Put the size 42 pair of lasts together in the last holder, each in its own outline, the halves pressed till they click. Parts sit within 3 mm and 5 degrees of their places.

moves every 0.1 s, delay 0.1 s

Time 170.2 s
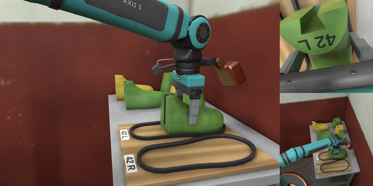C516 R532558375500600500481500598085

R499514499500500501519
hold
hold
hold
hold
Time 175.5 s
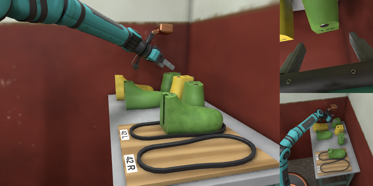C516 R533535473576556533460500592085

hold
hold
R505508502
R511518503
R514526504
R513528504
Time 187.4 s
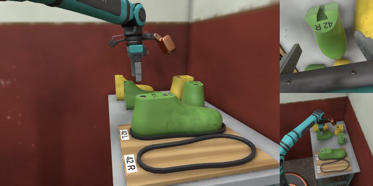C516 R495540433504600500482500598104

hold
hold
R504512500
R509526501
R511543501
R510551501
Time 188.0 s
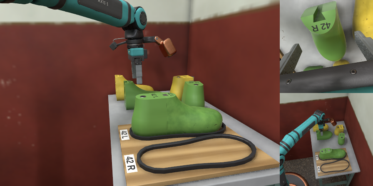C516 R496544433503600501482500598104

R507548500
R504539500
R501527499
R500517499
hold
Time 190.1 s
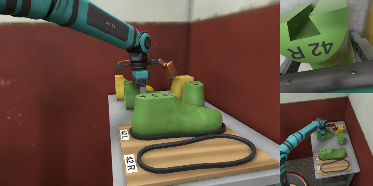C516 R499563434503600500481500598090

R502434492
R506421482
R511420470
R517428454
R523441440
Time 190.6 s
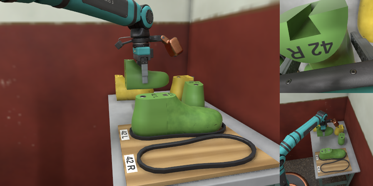C516 R502538428503600501481500598090

R527458429
R530472422
R532484418
R532491416
R533495416
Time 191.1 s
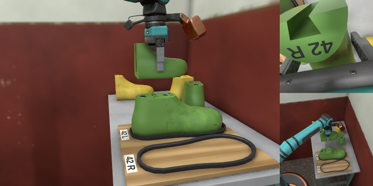C516 R514526401503600501481499598090

R532496415
R532499416
R532503416
R531513418
R530525422
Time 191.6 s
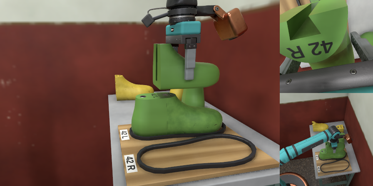C516 R528526368503600501481499598090

R525540433
R520552447
R513557464
R507555479
R502544490
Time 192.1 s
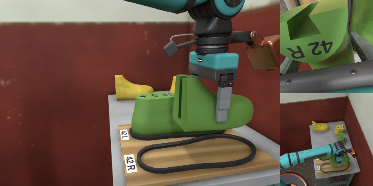C516 R538545346503600501481500598090

R500533496
R499519498
hold
hold
hold
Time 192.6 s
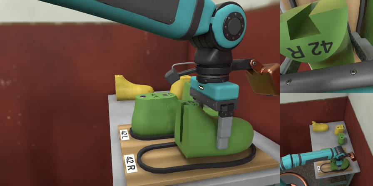C516 R538556345503600501481500598090

hold
R499500499
R499504498
R499507498
R499507499
R499506499
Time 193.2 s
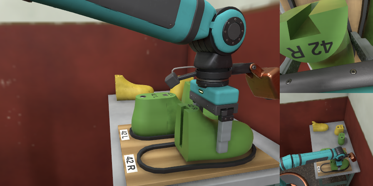C516 R538559344503600501481500598090

R499504499
R499502499
R499503499501500500514
hold
hold
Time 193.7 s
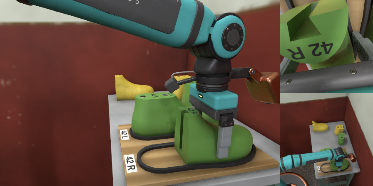C516 R538561344503600501481500598104

hold
hold
R499499500
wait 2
R499486500500497498500
R500471502501492495500
R503452510503482488500
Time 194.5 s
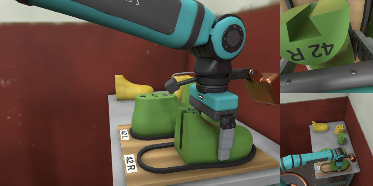C516 R538560345504600501480499598104

R507441521506472482481
R511441538510464478500
R514448554513459476500
R516461567516458477500
R517472576519457478500
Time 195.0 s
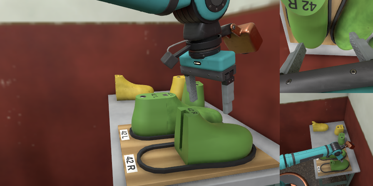C516 R541540357524595519441499581085

R517482581522457480500
R516488584525457483500
R514492584527457486500
R512494582528459489500
R511496575525465492500
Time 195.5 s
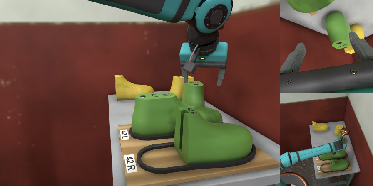C516 R547534390521577560406499533085

R510499566520473495500
R508502552514482498500
R505506539
R503505523505495500500
R501503511
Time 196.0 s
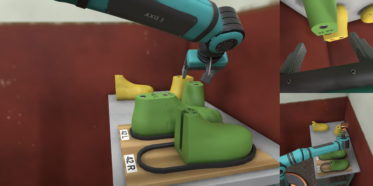C516 R550535412503562579400500503085

R500501504501499500500
hold
hold
hold
R499508504
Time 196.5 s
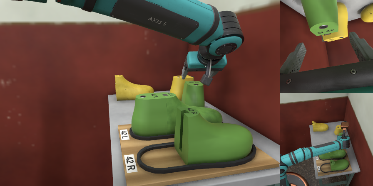C516 R550535415502561580400500502085

R499517510
R499526513
R499527512
R499523508
R499517504
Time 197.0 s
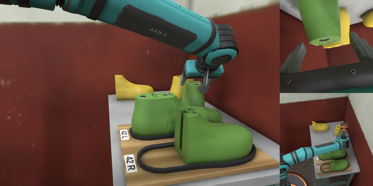C516 R550543419502561580400500502085

R499510501
hold
hold
R499499499500500500460
R499499499500500500460
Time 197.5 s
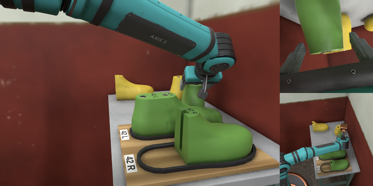C516 R550547419502561580400500502085

R499499499500500500460
R499499499500500500490
R499499499500500500490
R499499499500500500490
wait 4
R499489499500502500500
R500477499500504500500
R500458497500508500500
R498442494501513500500
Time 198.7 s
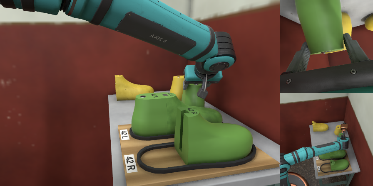C516 R551546419503561579400500504064

R495430485501521500500
R490426476501526499500
R482430462501530499500
R475440451501532499500
R468454440501533499500
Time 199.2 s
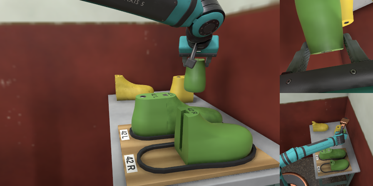C516 R549522413524561575405500530064

R464467433501533499500
R461480428501533499500
R459489425500533499500
R458494424500533500500
R457497424500533500500
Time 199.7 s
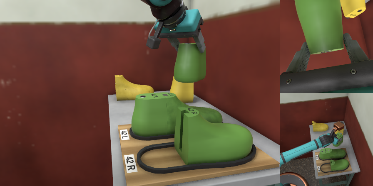C516 R536510388554561558427500569064

R457499424500533500500
R457500424500532499500
R459503426500529499500
R461506430500525499500
R467512439500519500500
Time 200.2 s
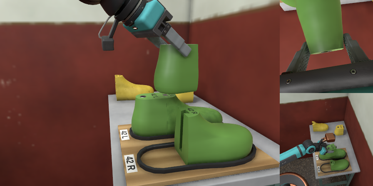C516 R520510358574561529463500593064

R474517451500513500500
R484520468500508500500
R492520482
R497515492
hold
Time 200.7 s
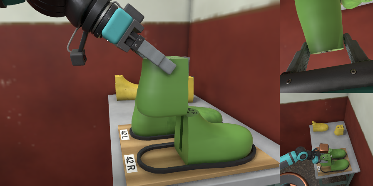C516 R512516339578561516481499598064

hold
hold
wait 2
R499498500500500499500
R500499500
R502500501
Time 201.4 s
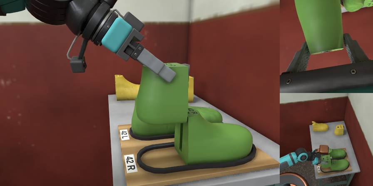C516 R512519339578561515481500598064

R503501502499500499500
R504502502
R502504502
R500505501
R499505501
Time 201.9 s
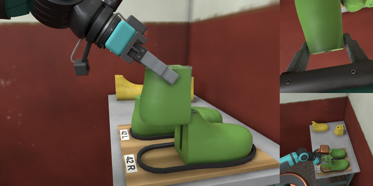C516 R513520339578561515481501598064

R499505500
R499503500
hold
hold
R499499500
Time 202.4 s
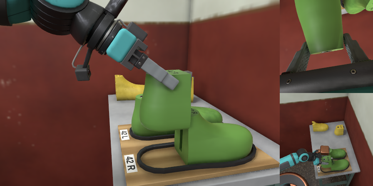C516 R513522339578561515481501598064

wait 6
R499498501
hold
hold
hold
R499505500
R499512500
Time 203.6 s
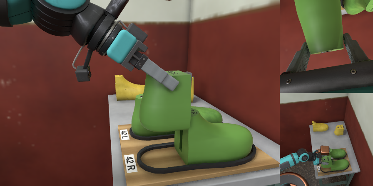C516 R513523339578561515481501598064

R499522500
R499528500
R499533500
R499534500
R499531500
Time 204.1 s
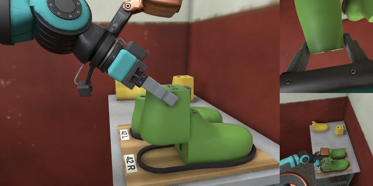C516 R513532339578560515481501598064

R499526500
R500520500
R500516500
R500512500
R499510500
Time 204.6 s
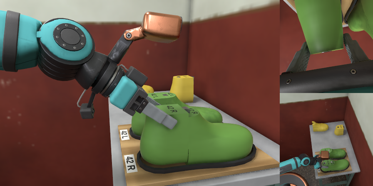C516 R513542339578560515481501598064

R499507500
R499507500
hold
hold
hold
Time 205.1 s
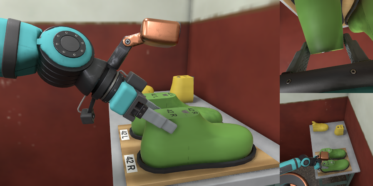C516 R513544339579559515481500598064

R499503501
R499500501
R499496501
R499494501
R499493501
hold
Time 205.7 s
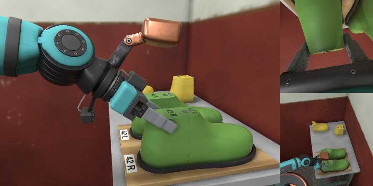C516 R513544339578561515481500598064

hold
hold
hold
R498499500
R498502500
R498503500
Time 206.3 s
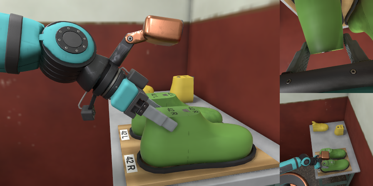C516 R514543340578561515482500598064

R499503500500499500521
hold
hold
hold
hold
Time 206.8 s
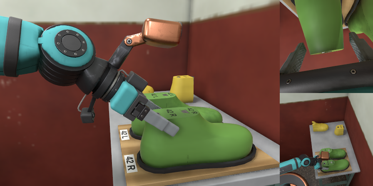C516 R513544340578561515481500598085

hold
R494490499
R488479498
R480464497
R474454496
R472450496
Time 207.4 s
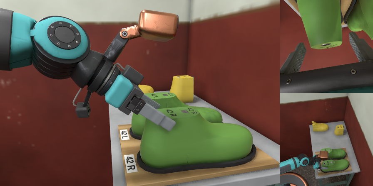C516 R511540339578561515481500598085

R472451495
R477459496
R482467497
R489480499
hold
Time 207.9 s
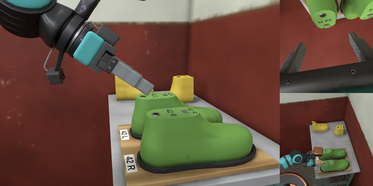C516 R501522337578561515481500598085

hold
hold
hold
hold
hold
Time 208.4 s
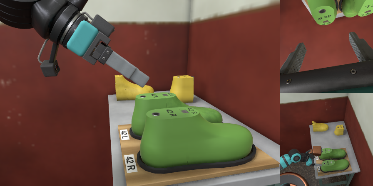C516 R499520337578561515481500598085

R500500501
hold
hold
hold
hold
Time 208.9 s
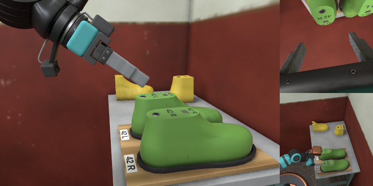C516 R500520337578561515481500598085

done
